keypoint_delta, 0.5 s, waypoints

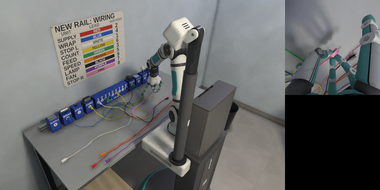R 102 915 1378, 11 99 12, 62 3 -79, 9, tips 0 -12 146, 104 -34 137, 7 10 147, -7 10 146, -101 -33 139. Base. Camera 969, 0 57 82, 100 -1 0

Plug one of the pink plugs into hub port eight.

R498491498502500494492500508t500507496i488504508m496494496r503496497l505502503 B500500500
